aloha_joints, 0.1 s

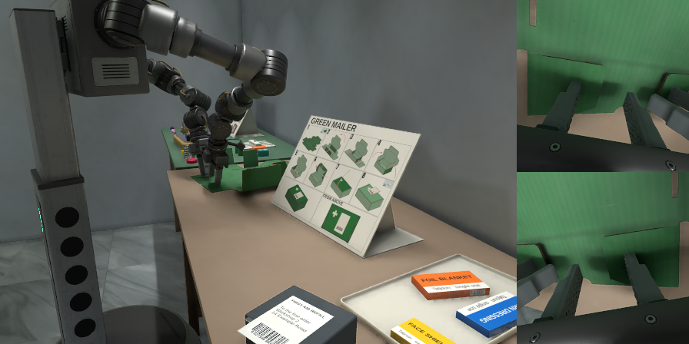R joints 70 19 -116 107 -41 -26 -8, 381 -50 811, 4 34 -94, -10 -94 -34, 50. L joints 65 21 -105 102 -51 -21 -26, 393 46 811, -4 -34 -94, -11 -93 34, 50. Torso joints 828. Base. Camera -248 -1273 1200, 54 80 -26, 83 -56 -2
[1.132, 0.364, -1.825, 1.777, -0.887, -0.358, -0.447, 0.46, 1.228, 0.337, -2.029, 1.875, -0.722, -0.458, -0.135, 0.45, 0.828, 0.000, 0.000, 0.000]

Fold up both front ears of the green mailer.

[1.138, 0.378, -1.822, 1.790, -0.890, -0.352, -0.446, 0.46, 1.237, 0.351, -2.026, 1.894, -0.726, -0.454, -0.130, 0.45, 0.828, 0.000, 0.000, 0.000]
